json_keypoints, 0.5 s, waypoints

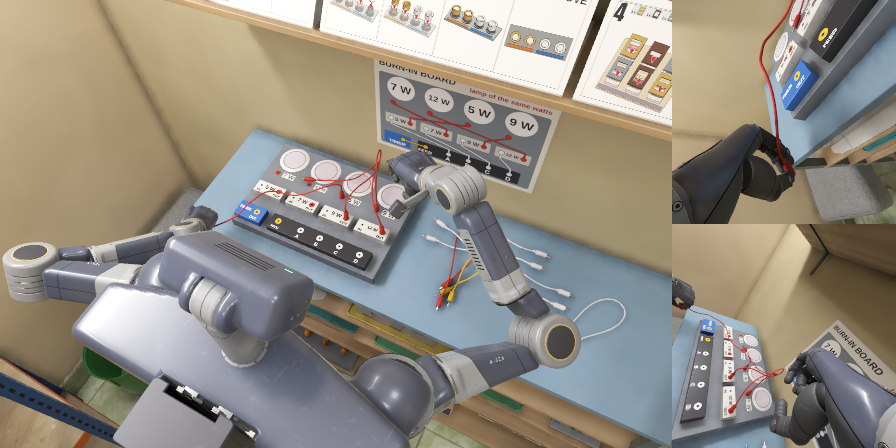R 503 -33 309, 14 22 -97, 55 79 25, 13, tips 17 27 106, 18 66 107, 6 43 75, -10 40 66, -21 39 60. L 318 461 59, -8 46 -88, -98 -18 0, 4, tips 15 -37 124, 24 -58 126, 6 -55 125, -10 -43 56, -22 -42 51. Base. Camera -107 -304 1202, 44 33 -83, 48 -87 -9
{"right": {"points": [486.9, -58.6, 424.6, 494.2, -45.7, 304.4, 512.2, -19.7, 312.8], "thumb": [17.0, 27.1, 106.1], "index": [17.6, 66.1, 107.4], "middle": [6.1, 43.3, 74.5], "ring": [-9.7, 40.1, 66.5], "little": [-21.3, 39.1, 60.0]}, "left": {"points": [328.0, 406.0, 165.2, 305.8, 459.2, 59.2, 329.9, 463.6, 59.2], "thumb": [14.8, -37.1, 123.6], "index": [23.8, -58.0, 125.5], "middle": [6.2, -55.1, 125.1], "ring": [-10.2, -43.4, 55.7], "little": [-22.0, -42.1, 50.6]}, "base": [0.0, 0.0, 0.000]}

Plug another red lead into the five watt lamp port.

{"right": {"points": [487.8, -58.0, 423.8, 495.0, -45.2, 303.6, 513.1, -19.1, 311.9], "thumb": [17.0, 26.6, 106.0], "index": [17.4, 65.8, 107.5], "middle": [6.1, 43.9, 74.4], "ring": [-9.8, 40.5, 66.3], "little": [-21.1, 39.5, 59.9]}, "left": {"points": [384.3, 429.5, 138.4, 364.1, 483.2, 32.5, 383.8, 486.8, 32.5], "thumb": [16.3, -48.6, 119.8], "index": [22.5, -50.9, 122.8], "middle": [6.0, -50.5, 122.9], "ring": [-10.1, -43.0, 55.6], "little": [-21.3, -41.3, 51.3]}}
